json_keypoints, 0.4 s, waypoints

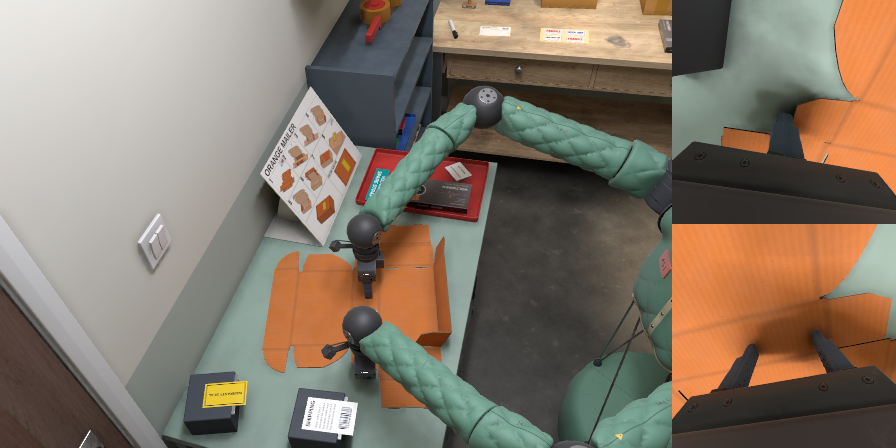R 891 -94 15, 0 0 -100, -2 -100 0, 76. L 894 186 16, 0 -1 -100, -1 -100 1, 0. Base. Camera 816 922 1320, 10 -69 -72, -99 -4 -10
{"right": {"points": [891.1, -93.7, 134.9, 891.7, -46.0, 14.9, 890.1, -141.5, 14.9]}, "left": {"points": [893.4, 187.5, 135.9, 893.7, 176.4, 16.0, 893.9, 196.4, 15.8]}, "base": [0.0, 0.0, 0.000]}

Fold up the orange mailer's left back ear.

{"right": {"points": [891.6, -93.5, 128.4, 891.0, -45.8, 8.2, 889.7, -141.9, 8.6]}, "left": {"points": [893.9, 202.8, 163.3, 894.0, 161.3, 50.3, 894.2, 180.5, 45.0]}, "base": [0.1, -0.2, 0.001]}
